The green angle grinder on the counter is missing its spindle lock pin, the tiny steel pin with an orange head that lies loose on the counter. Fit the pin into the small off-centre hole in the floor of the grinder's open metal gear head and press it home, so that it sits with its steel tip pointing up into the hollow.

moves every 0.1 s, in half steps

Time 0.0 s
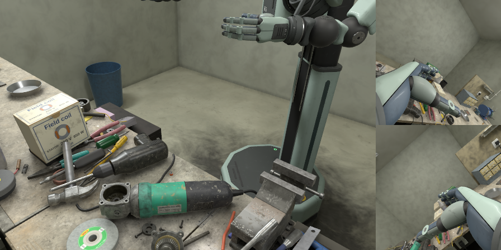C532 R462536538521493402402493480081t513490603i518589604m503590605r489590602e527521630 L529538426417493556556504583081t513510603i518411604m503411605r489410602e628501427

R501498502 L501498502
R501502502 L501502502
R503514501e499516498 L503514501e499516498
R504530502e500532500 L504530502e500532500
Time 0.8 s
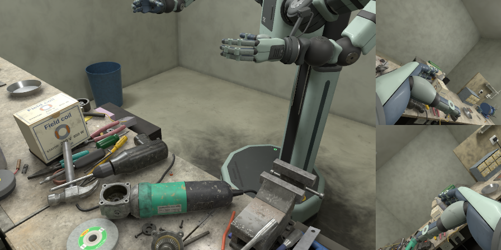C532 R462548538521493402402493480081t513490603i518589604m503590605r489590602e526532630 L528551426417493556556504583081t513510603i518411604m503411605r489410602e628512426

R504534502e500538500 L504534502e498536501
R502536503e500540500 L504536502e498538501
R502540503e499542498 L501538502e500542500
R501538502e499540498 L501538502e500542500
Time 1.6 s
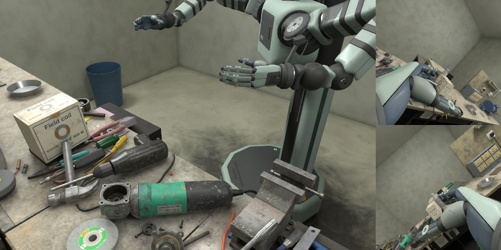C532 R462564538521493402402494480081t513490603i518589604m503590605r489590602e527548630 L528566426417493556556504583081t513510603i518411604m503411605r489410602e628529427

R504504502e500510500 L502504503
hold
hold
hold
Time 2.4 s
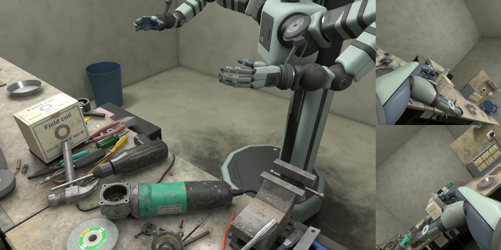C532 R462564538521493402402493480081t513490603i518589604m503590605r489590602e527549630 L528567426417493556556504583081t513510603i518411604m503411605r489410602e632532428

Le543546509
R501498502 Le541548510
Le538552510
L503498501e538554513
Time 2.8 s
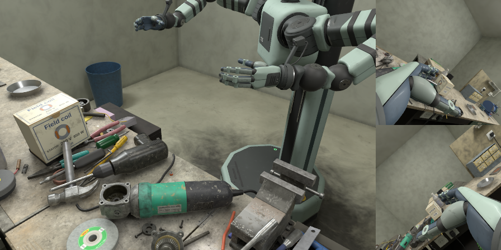C532 R462564538521493402402493480081t513490603i518589604m503590605r489590602e527550630 L528567426417493556556504583081t513510603i518411604m503411605r489410602e641542430

Le532556512
Le527558511
L502498499e521560510
Le520566511
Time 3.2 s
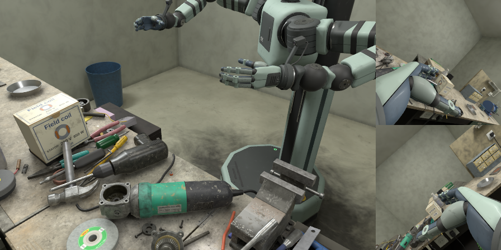C532 R462564538521493402402493480081t513490603i518589604m503590605r489590602e527550630 L528567426418493556556504583081t513510603i518411604m503411605r489410602e647555433

Le519568514
L503498501500498500500e514566513
Le508566512
Le502564510
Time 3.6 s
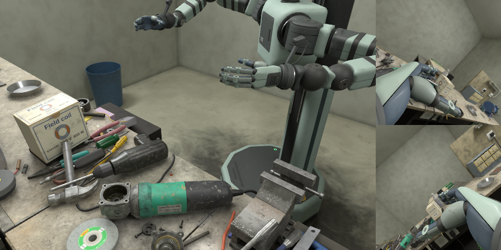C532 R462564538521493402402493480081t513490603i518589604m503590605r489590602e527549630 L528567426417493556555504583081t513510603i518411604m503411605r489410602e650570436

L498500494499498496500e498546504
L491504484498494490500
L481510472495490482500
L470514460495488475500
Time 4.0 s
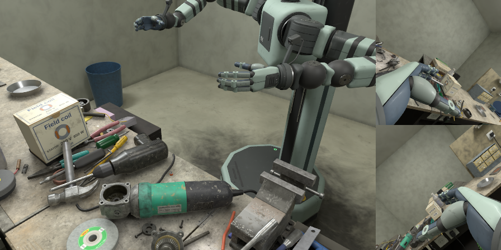C532 R462564538521493402402493480081t513490603i518589604m503590605r489590602e527549630 L525569421414503551551500586081t513510603i518411604m503411605r489410602e648573434

L464516452494484470500e465460456
L463516450493482469500e456462455
L466514451493484469500
L464516452494484470500
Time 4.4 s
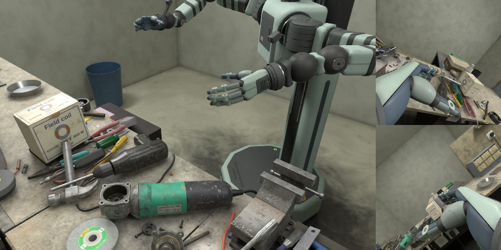C532 R462564538521493402402493480081t513490603i518589604m503590605r489590602e527549630 L517574409412526540540494591081t513510603i518411604m503411605r489410602e640564425

L464516452494484470500
L463516453493484469500
L463516453493482469500
L463518453493482469500
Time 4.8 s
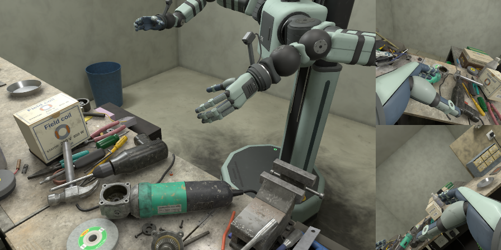C532 R462564538521493402402494480081t513490603i518589604m503590605r489590602e527549630 L510578399416545530529491595081t513510603i518411604m503411605r489410602e626557416

L463518453493484469500
L463518453494484467500
L463520453494482467500
L463522453493482469500
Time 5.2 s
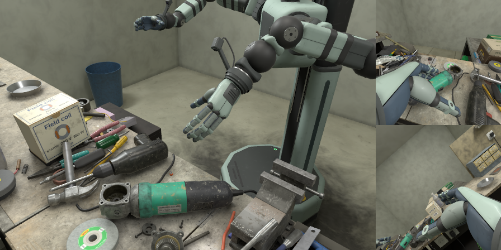C532 R462564538521493402402493480081t513490603i518589604m503590605r489590602e527549630 L500584386428567516512490599081t513510603i518411604m503411605r489410602e606558409

L464522455493484469500
L464522455494484467500
Re499504498 L462520456494484467500e380514510
L461520454493484469500e387496520
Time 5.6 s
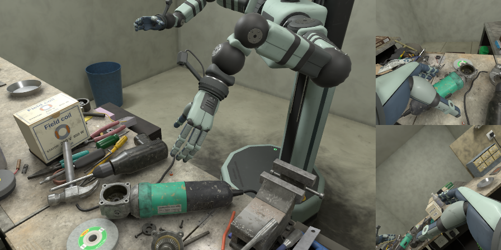C532 R462564538521493402402493480081t513490603i518589604m503590605r489590602e527549630 L493589377442581506501492600081t513510603i518411604m503410605r489410602e581562409

L460514452490484468500e390484530
L463518453492484467500e386480540
L466520455495486475500e405478542
L469520456496492488500
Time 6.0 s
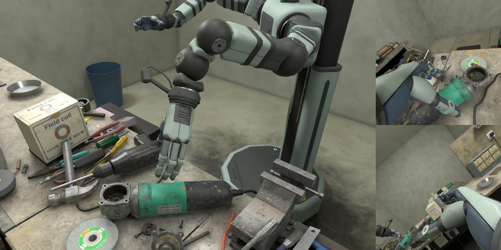C532 R462564538521493402402494480081t513490603i518589604m503590605r489590602e527549630 L484594365462593497488499599081t513510603i518411604m503410605r489410602e559558416

L474516459
L484512470
L492504481
hold
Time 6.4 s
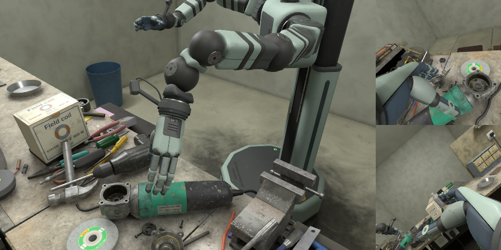C532 R462564538521493402402493480081t513490603i518589604m503590605r489590602e527549630 L480596359463593496488499599081t513510603i518411604m503410605r489410602e552557420

hold
hold
hold
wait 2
L503496505
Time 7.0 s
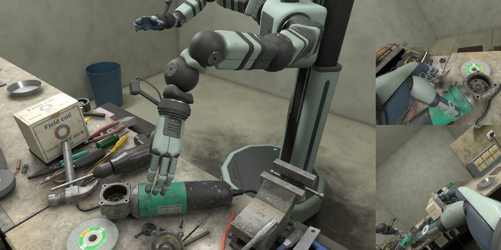C532 R462564538521493402402493480081t513490603i518589604m503590605r489590602e527549630 L480596359462593496488500599081t513510603i518411604m503410605r489410602e552557420

L506496505
L505496504
hold
hold
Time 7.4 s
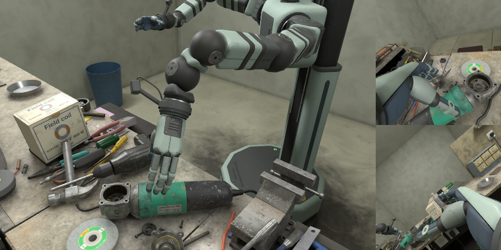C532 R462564538521493402402493480081t513490603i518589604m503590605r489590602e527549630 L480596359462593496488500599081t513510603i518411604m503410605r489410602e553557420

L500514507
L500530510499502498500
L501544512
L501550512500502500500
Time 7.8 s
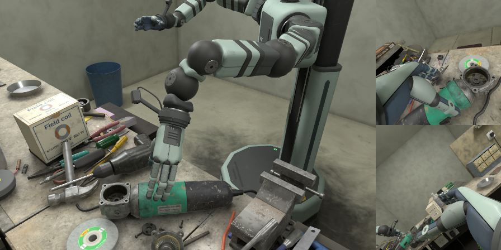C532 R462564538521493402402493480081t513490603i518589604m503590605r489590602e527549630 L480603361463593496489500599081t513510603i518411604m503410605r489410602e554560419

L501554509
L499554506
L499546503
L499536503
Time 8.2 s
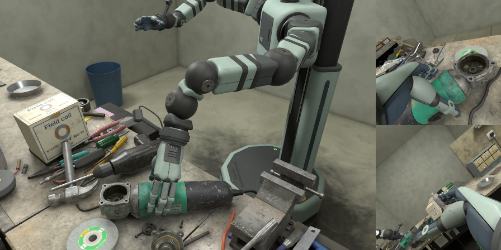C532 R462564538521493402402493480081t513490603i518589604m503590605r489590602e527549630 L479615361463593496489500599081t513510603i518411604m503410605r489410602e555565418

L502524503
L501514504
hold
hold
